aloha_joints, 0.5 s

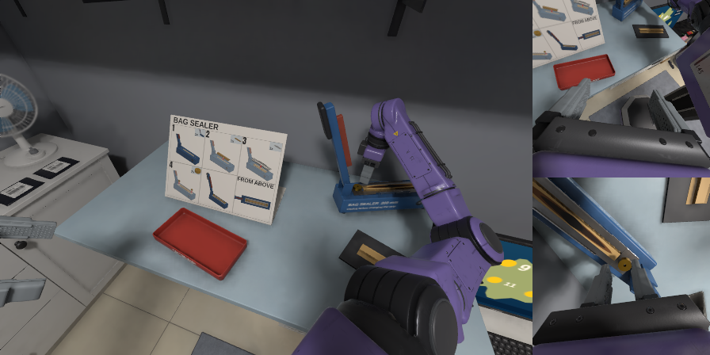R joints -40 64 -111 90 4 153 78, 277 -682 980, 0 -1 -100, -21 98 0, 33. L joints 116 48 82 98 129 83 -81, 449 47 1167, -22 -75 -62, -97 26 3, 94. Torso joints 723. Base. Camera 110 -60 1452, 54 -53 -65, -71 -71 0
[2.025, 0.836, 1.438, 1.719, 2.246, 1.447, -1.422, 1.00, -0.705, 1.122, -1.932, 1.574, 0.075, 2.665, 1.355, 0.35, 0.723, 0.000, 0.000, 0.000]

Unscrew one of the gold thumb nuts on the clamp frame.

[2.024, 0.836, 1.438, 1.719, 2.246, 1.447, -1.422, 1.00, -0.637, 1.074, -2.027, 1.599, 0.112, 2.572, 1.624, 0.35, 0.724, 0.000, 0.000, 0.000]
